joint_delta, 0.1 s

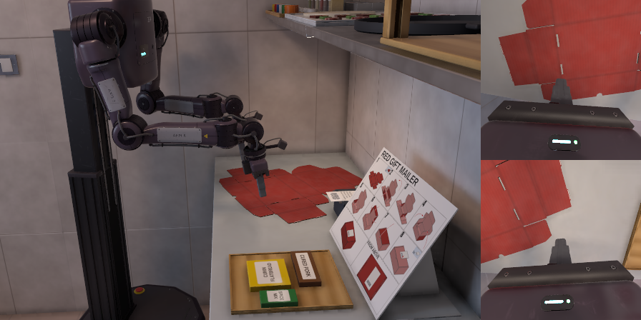R joints 10 -2 -9 82 -12 -84 1, 527 -129 101, 15 6 -99, 34 -94 0, 0. L joints -12 6 -16 106 32 -85 5, 408 201 103, 15 5 -99, 34 -94 0, 0. Torso joints 903. Base. Camera 723 -1475 680, -18 93 -33, 98 18 -3

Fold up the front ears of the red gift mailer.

R498500500504500499500500 L498501500503501500500500 B516483560
